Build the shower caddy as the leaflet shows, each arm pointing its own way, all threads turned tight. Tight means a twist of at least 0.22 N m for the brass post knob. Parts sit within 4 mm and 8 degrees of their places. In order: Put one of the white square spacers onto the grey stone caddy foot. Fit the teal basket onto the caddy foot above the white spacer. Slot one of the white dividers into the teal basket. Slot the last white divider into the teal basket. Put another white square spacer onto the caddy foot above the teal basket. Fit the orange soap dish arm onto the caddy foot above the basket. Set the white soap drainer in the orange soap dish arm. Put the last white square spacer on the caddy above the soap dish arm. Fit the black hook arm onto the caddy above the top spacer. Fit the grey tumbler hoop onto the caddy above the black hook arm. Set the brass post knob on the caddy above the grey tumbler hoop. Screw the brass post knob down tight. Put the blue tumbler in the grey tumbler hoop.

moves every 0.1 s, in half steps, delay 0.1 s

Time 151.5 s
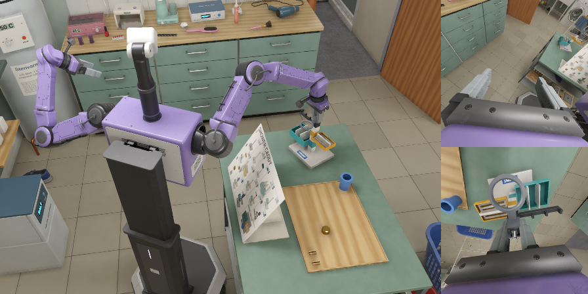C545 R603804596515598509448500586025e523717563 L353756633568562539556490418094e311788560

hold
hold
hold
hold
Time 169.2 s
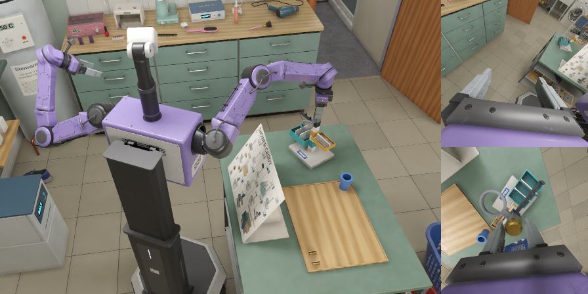C545 R603797596500600500497500600043e529720562 L353756633568562539556490418094e311788560

R500498500500362500500
R499500498500362500500
R500500500500360500500e511492483
R500500500500360500500
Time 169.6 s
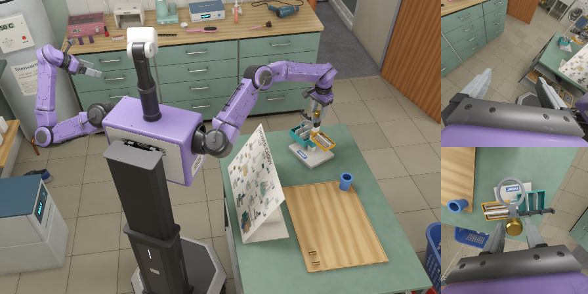C545 R603797596500600500428500569043e531718559 L353756633568562539556490418094e311787560

R500500500500360500500
R500498500500362500500
R500498500500362500500
R500498500500362500500e514492479
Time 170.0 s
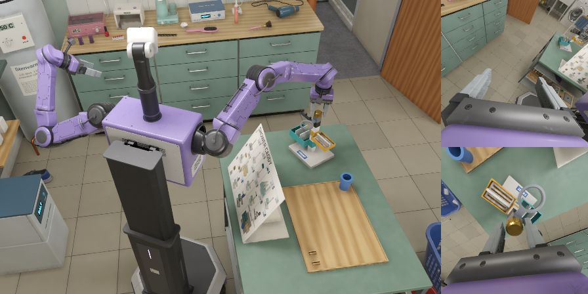C545 R603796596499600500400499497043e534717555 L353756633568562539556490418094e311788560

R499500498500362500500
R500500500500362500500
R500500500500362500500
R500500500500360500500
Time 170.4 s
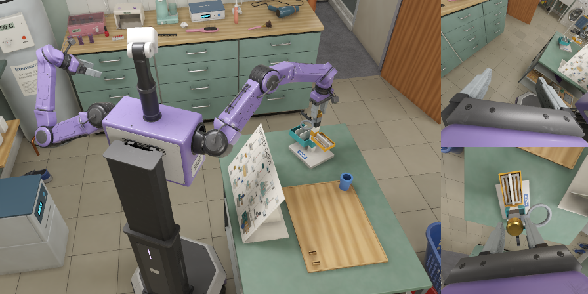C545 R603796596500600500431499428043e537716551 L353756633568562539556490418094e311787560

R502498499502360499500e517496473
R501500497500360500500
R500500500500362500500
R498500501500374500500
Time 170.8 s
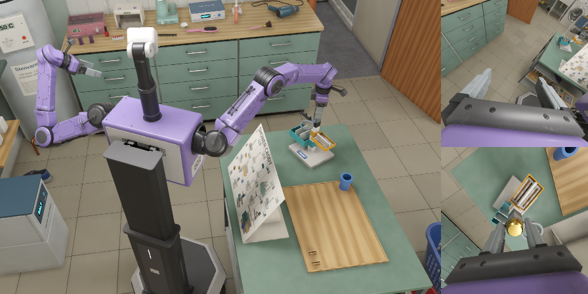C545 R603796596500600500503500400043e540716547 L353756633568562539556490418094e311788560

R500500500500414500500
hold
hold
hold
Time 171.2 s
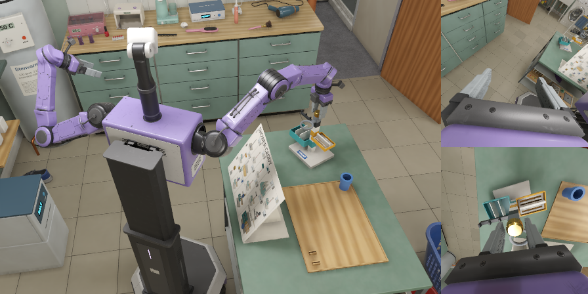C545 R603796596500600499548499412043e542716544 L353756633568562539556490418094e311788560

hold
R500500500500500500482
hold
hold
